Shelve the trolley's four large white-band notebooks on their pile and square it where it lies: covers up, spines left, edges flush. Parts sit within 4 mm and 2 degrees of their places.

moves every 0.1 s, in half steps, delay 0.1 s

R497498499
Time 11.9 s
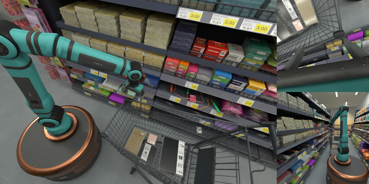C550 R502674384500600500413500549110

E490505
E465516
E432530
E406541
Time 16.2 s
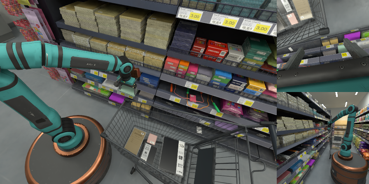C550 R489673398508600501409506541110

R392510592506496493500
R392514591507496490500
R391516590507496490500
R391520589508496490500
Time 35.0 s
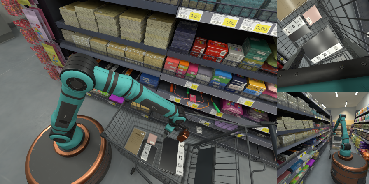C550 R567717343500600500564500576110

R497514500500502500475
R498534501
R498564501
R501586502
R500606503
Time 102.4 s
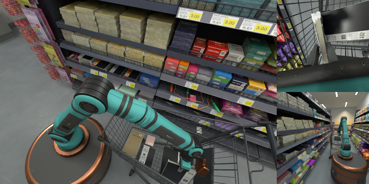C550 R576723285492596472526529592022

hold
hold
R500494500
R500480500
R499460502
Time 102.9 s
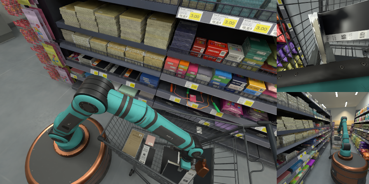C550 R576723285492596472527529592014

R497432503
R494408508
R485390514499496498500
R477382521498492499500
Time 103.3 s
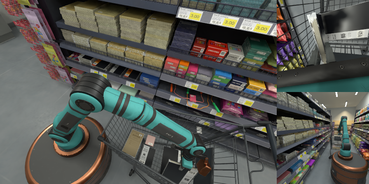C550 R576715286492596472526529592014

R461380531498488499500
R448384540498484501500
R434390549498480500500
R424396553496476501500
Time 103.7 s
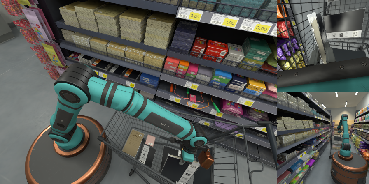C550 R571696290494596471520529593014

R419400557496476499500
R416404561496474499500
R414406564496474498500
R413410567496474498500
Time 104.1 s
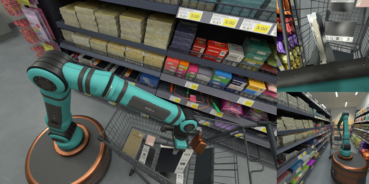C550 R558680300498595469507531595014

R412414569496474498500
R412418572494474498500
R411422575494472498500
R412424578492472495500
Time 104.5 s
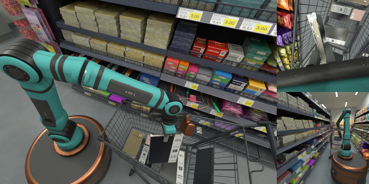C550 R543666311504594467493533594014

R410428580493472495500
R411434581493472495500
R409438584493470495500
R410442588491470494500
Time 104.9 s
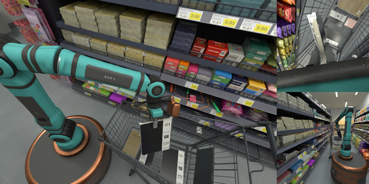C550 R529655325512593464478538590014

R409448591489470493500
R409452593490470493500
R410456595490470492500
R408460596490470492500
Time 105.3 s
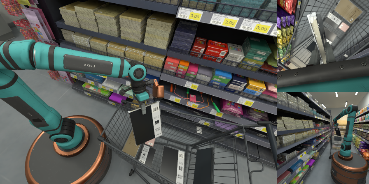C550 R516647338520590462466543584014

R410464600491470491500
R411468600489470490500
R411470602489468491500
R410472600489468491500
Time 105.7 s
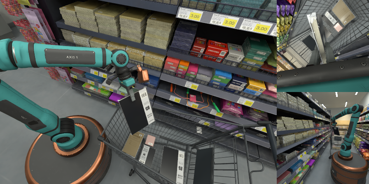C550 R499640356532586461453550572014

R410472601490468490500
R411474601490470490500
R410478602490470490500
R409482604491468489500
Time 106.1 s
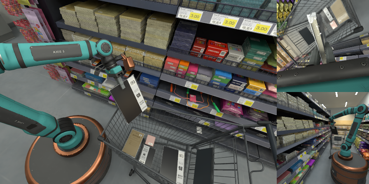C550 R486637371542583462444556561014

R408488603491466489500
R407492602493466487500
R405500601493466485500
R404506601493466485500
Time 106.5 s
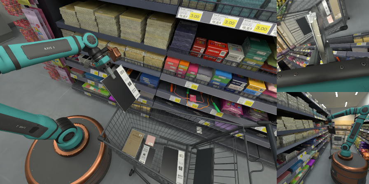C550 R469634390555577468437564545014

R402510598494466485500
R403516597496464486500
R401522596496464486500
R400526594497464486500
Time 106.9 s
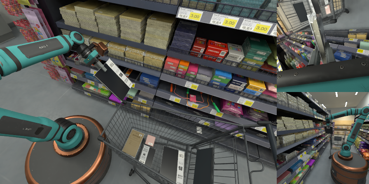C550 R453636407567571478435570529014

R400532593497464484500
R399536591498464484500
R398542590498464484500
R400548588501464483500
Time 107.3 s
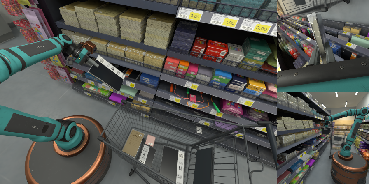C550 R437641423576564492437576514014

R398552585502464483500
R399554585502464483500
R399556582503464483500
R399558583501464484500
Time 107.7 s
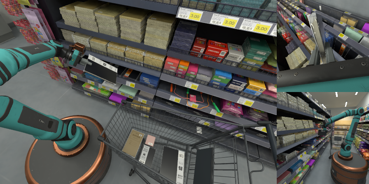C550 R420650437582557509443582502014

R399560582501464482500
R397560580502464482500
R398562580505464482500
R397562577505464482500
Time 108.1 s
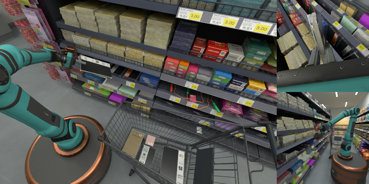C550 R405659449583550525450586492014

R396564575505464482500
R395568573507464482500
R396572569509464483500
R396574567510464482500
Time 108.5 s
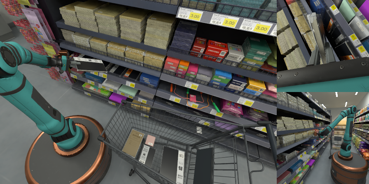C550 R386671463579540546463592485014

R397574563511466483500
R395576562512466483500
R397578559514466483500
R397582556514466484500
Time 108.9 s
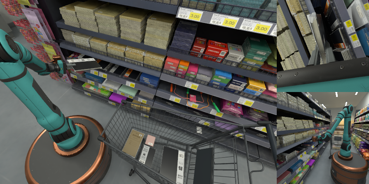C550 R369683474571530563475595483014

R398584552515466484500
R397586548517466483500
R398586547519466484500
R398588542518468484500
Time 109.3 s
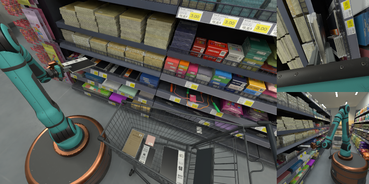C550 R352697484559518579487598487014

R407582537518470486500
R418574533516474487500
R435560526513478491500
R449546519510484493500
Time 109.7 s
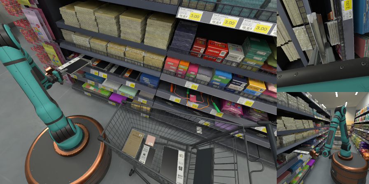C550 R336711490545506589497600495014

R468528512509490496500
hold
hold
hold
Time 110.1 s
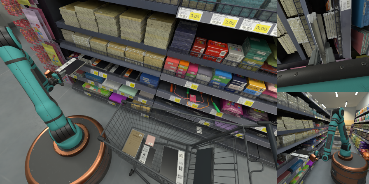C550 R329718493538501592499600499014

hold
R501494497504500498500
R503494501
R507494512506500498500
R515496531
R524496553
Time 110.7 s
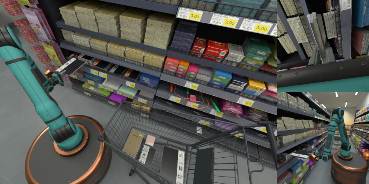C550 R329718494538501593500600499014

R532496571
R539496590
R545496603504500498500
R550496609
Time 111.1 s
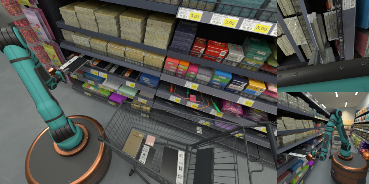C550 R334718505538500593500600500014

R550496611
R547496608
R546496604
R543494601
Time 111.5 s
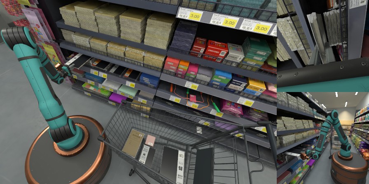C550 R342718523538500593500600500014

R544496601
R542496600
R541496598
R538496590
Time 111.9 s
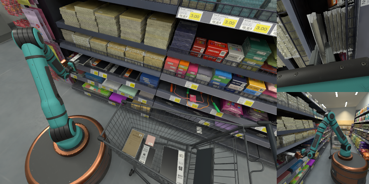C550 R349719541538500593500600500014

R535498577506498500500
R524506557
R517514536
R508510520
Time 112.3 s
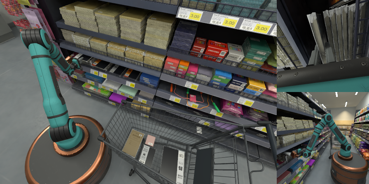C550 R355719554537499593500600500014

hold
hold
hold
hold
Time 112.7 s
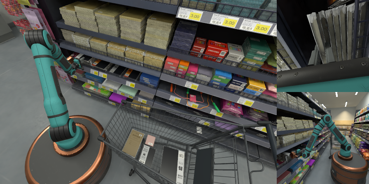C550 R356722557537499593500600501014

hold
R501494497
R501492497
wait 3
R501496497500500500510
R501496497500500500508
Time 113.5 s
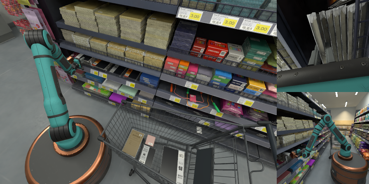C550 R356721557537499593500600501014

hold
hold
hold
hold
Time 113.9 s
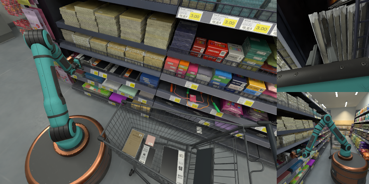C550 R356721557537500593500600500022

R499500498
R495500487
R489500472
R485496456
R481496447
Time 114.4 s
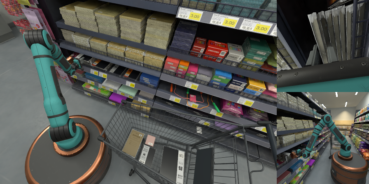C550 R355722555537499593500600501022

R479496448
R481494456
R483484472500502500500
R482474488
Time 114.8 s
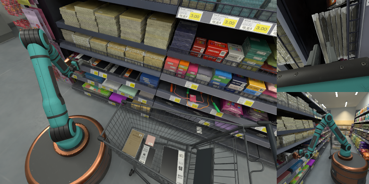C550 R352722548537499593500600501022

R486472503498502501500
R495476515
R504484524
R510490530
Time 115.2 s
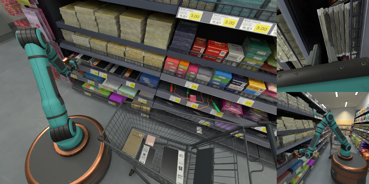C550 R350718547538500593500600500022

R514494535
R516496539
R516496539
R516496539
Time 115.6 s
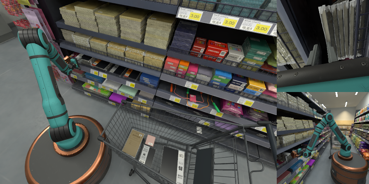C550 R352717553538500593500600500022

R515496531
R512496523
R507496512
hold
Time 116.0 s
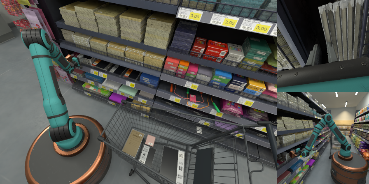C550 R354717558538500593500600500022

hold
hold
R495494483
R487492462
R476488436500502500500
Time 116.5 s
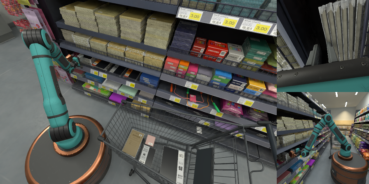C550 R354717559538500593500600500022

R471484414498504501500
R480478394495508504500
R493472379493514509500
R518464375487522514500
